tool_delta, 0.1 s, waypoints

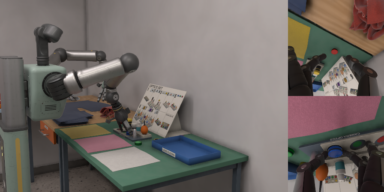R -87 530 1881, 39 90 18, -36 -3 93, 36, tips 0 -30 144, 23 81 143, 0 25 146, -23 79 145. L -227 410 2258, 19 97 -12, 57 -1 82, 51, tips 0 35 145, 23 -102 129, 0 -34 147, -23 -102 129. Base. Camera 566, 0 17 99, 100 0 0

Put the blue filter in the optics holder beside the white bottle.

R502500503499500500501t500499500i500500500m500500500r500501500 L500500500501500499501t500501500i500500500m500500500 B500500500
